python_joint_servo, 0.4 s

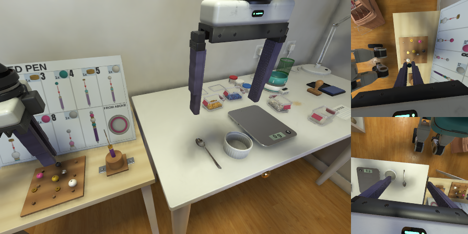R joints 144 44 -114 102 -51 98 -127, 384 -215 1022, 0 0 -100, 0 100 0, 128. L joints 117 36 -108 93 112 -88 -28, 479 179 890, 0 0 -100, 99 15 0, 15. Torso joints 215. Base. Camera 152 -28 1197, 75 -25 -61, -32 -95 0
right.servo_j([2.511, 0.764, -1.986, 1.788, -0.883, 1.714, -2.211])
right.gripper.move(0.128)
left.servo_j([2.040, 0.633, -1.877, 1.630, 1.946, -1.537, -0.483])
left.gripper.move(0.015)
torso.move(0.215)
base.move(0.000, 0.000, 0.000)

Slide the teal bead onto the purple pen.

left.servo_j([2.078, 0.367, -1.804, 1.371, 2.043, -1.629, -0.454])
left.gripper.move(0.010)
